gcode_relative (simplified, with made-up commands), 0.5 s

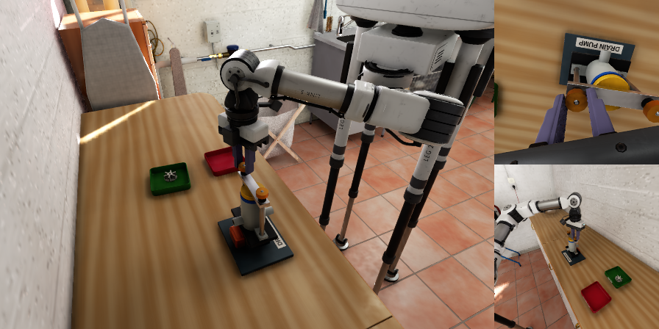R 718 -102 1138, 0 0 -100, 1 100 0, 26. Base. Camera 1114 306 1561, -57 -57 -60, -70 72 -2

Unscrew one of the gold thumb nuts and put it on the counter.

G91 G1 X0.1 Y0.3 Z0.1 A0.0 B0.0 C59.6 S0.0
